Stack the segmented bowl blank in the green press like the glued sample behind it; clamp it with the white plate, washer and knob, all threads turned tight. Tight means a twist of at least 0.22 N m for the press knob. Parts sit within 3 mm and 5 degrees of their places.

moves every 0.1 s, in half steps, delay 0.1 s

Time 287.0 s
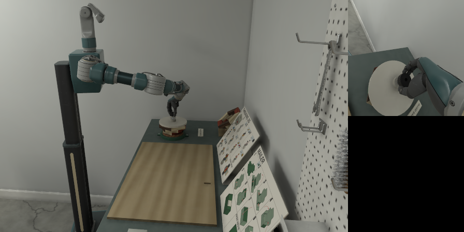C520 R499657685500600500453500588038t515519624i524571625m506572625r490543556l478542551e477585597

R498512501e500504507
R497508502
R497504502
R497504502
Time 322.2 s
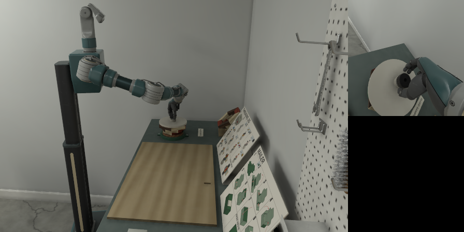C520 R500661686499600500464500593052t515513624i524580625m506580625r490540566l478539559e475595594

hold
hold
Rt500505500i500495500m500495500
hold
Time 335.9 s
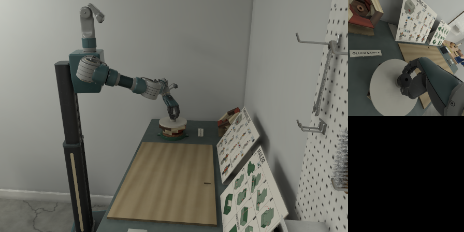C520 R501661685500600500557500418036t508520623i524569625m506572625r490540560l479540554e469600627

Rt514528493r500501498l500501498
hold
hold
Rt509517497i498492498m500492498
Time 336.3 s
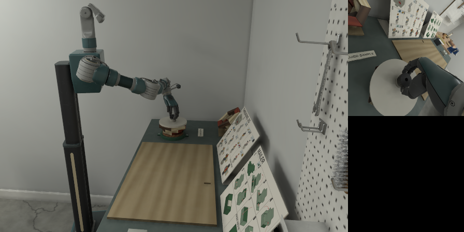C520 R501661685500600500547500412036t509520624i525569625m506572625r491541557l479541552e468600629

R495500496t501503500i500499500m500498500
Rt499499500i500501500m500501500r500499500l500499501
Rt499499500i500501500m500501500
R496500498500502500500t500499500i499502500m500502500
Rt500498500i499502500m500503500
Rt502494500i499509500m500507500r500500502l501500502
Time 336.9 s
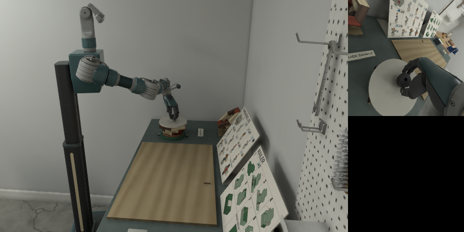C520 R500661685500600500546500411041t508517624i525572625m506574625r491540557l478540553e468600629

Rt504489500i499513500m500512500r499501505l501499504
Rt505490500i500512500
Rt504494500i500507500r500499503l500499503
Ri500503500r500500502
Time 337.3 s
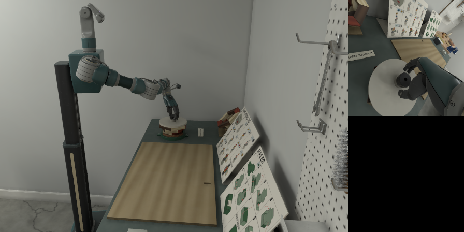C520 R500661685500600500546500411062t512508624i524584625m506585625r490540562l479539556e468600629

Rm500501500r500500502l500500502
R498496501t501500500r500500502
R498488501500496500500r500500502
R497476499500490500500r500500502l500500501
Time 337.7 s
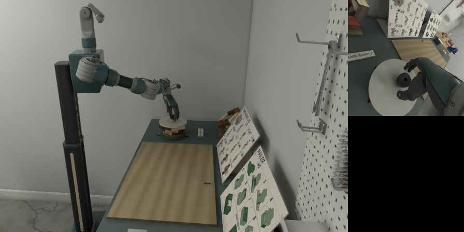C520 R500661685500600500546500411066t514506624i524587625m507587625r490540564l479539559e468600629

R499464498500484500500
R496456498500478500500e519470477
R489454493500472500500
R483454487499468498500
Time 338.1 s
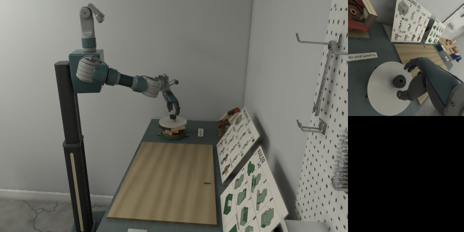C520 R500653685500600500558500419066t515506624i524587625m507587625r490540566l478539559e470596626

R474456481500466500500
R469460477500466500500e523460450
R467462473500468500500e524440452
R464464473500470500500e521430459
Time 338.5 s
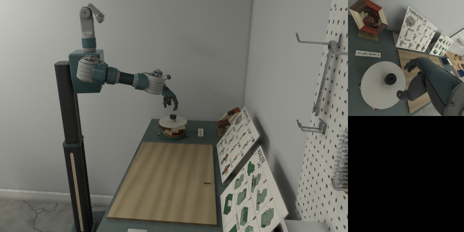C520 R495644680500600500577500436066t515506624i524587625m507587625r490540566l478539559e475590616

R466468476500474500500e516436464
R471474480498478501500e510448470
R479480485498486501500e506458480
R485486491498492501500e504468488
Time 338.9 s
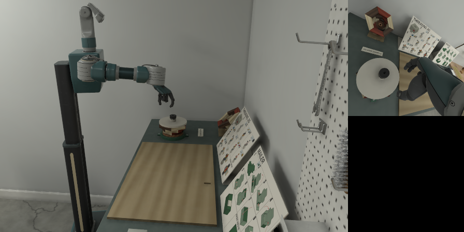C520 R488637675500600500587500452066t515506624i524587625m507587625r490540566l478539559e479576608

R491492496
hold
R498498501500500500500
hold
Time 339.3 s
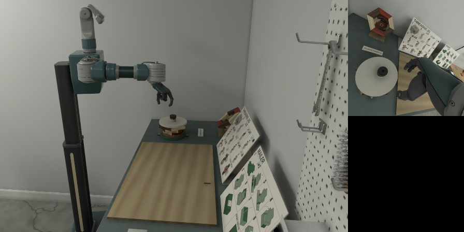C520 R487636674500600499589500454066t515506624i524587625m507587625r490540566l478539559e479572607

hold
hold
hold
hold
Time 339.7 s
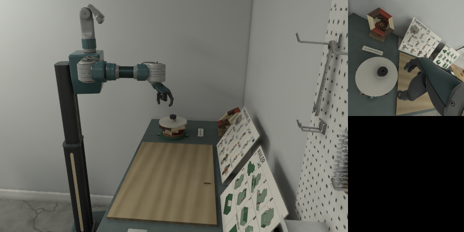C520 R487636674500600500589500454066t515506624i524587625m507587625r490540566l478539559e479572607

hold
hold
hold
hold
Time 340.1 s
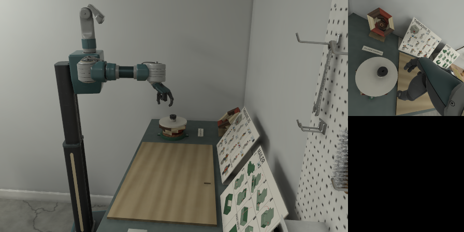C520 R487636674500600500589500454066t515506624i524587625m507587625r490540566l478539559e479572607

done
